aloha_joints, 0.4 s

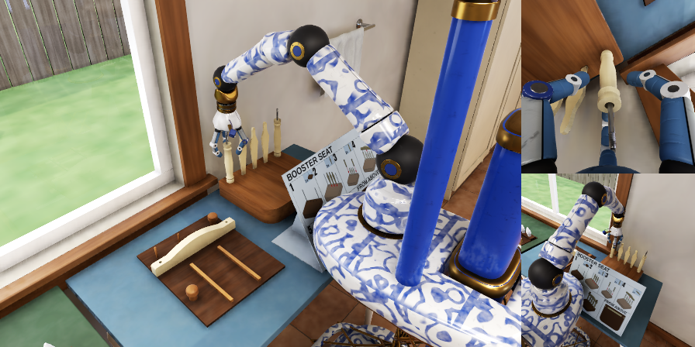R joints -1 46 1 77 -2 53 -25, 640 10 190, 8 -2 -100, 88 46 7, 54, tips 0 -35 146, 30 18 147, -31 17 147. Torso joints 576. Base. Camera -248 779 867, 58 -60 -55, -73 -68 -3
[-0.018, 0.803, 0.011, 1.337, -0.034, 0.920, -0.434, 0.38, 0.000, -0.035, 0.146, 0.030, 0.018, 0.147, -0.031, 0.017, 0.147, 0.576, 0.000, 0.000, 0.000]

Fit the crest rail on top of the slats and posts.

[-0.018, 0.740, 0.014, 1.297, -0.033, 1.023, -0.435, 0.39, 0.000, -0.035, 0.146, 0.031, 0.018, 0.146, -0.031, 0.017, 0.147, 0.576, 0.000, 0.000, 0.000]
